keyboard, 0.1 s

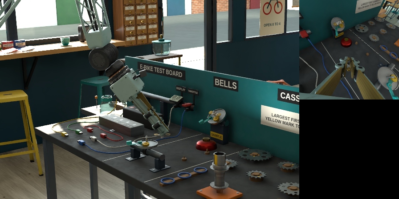R 30 534 1757, 60 80 -7, -14 1 -99, 11. Camera 616, -1 23 97, 100 3 0

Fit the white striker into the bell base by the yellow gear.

> a5 r8 s11 e5 x11
